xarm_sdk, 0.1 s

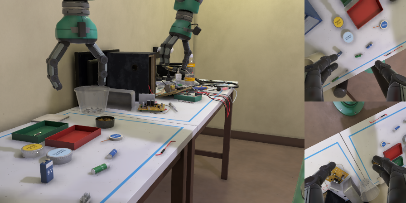R 602 -305 223, 10 20 -97, 24 95 22, 89, tips 0 -56 146, 12 50 147, -12 50 147. L 628 139 209, 0 0 -100, -46 -89 -1, 89, tips 0 56 146, 12 -50 147, -12 -50 147. Camera 129 633 312, 50 -84 -22, -86 -52 1
right.set_servo_cartesian([602.4, -304.7, 222.9, 167.1, 2.8, 165.2])
right.set_gripper_position(600)
right.move_thumb(0.0, -56.4, 145.8)
right.move_index(11.5, 49.8, 146.8)
right.move_middle(-11.5, 49.8, 146.8)
left.set_servo_cartesian([628.3, 138.9, 209.4, -179.7, -0.1, -27.3])
left.set_gripper_position(599)
left.move_thumb(0.0, 56.4, 146.0)
left.move_index(11.5, -49.6, 146.8)
left.move_middle(-11.5, -49.6, 146.8)

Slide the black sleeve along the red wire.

right.set_servo_cartesian([614.5, -288.2, 214.7, 162.0, 3.4, 162.0])
right.set_gripper_position(494)
right.move_thumb(0.0, -48.8, 145.3)
right.move_index(11.5, 38.3, 138.7)
right.move_middle(-11.5, 38.3, 138.7)
left.set_servo_cartesian([610.1, 114.9, 193.5, -180.0, 0.0, -35.6])
left.set_gripper_position(490)
left.move_thumb(0.0, 48.8, 145.4)
left.move_index(11.5, -38.0, 138.2)
left.move_middle(-11.5, -38.0, 138.2)
